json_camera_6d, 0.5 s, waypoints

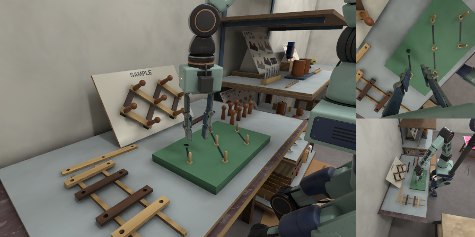R 53 37 577, -1 91 41, 97 -8 21, 36. Base. Camera 1073, 0 -93 -36
{"arm": {"position": [0.053, 0.037, 0.577], "rotation": [-0.225, -0.404, 0.886, 0.974, -0.083, 0.210], "gripper": 0.036}, "base": [0.000, 0.000, 0.000]}

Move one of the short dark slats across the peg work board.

{"arm": {"position": [-0.028, 0.079, 0.499], "rotation": [0.347, -0.419, 0.839, 0.937, 0.126, -0.325], "gripper": 0.036}, "base": [0.000, 0.000, 0.000]}
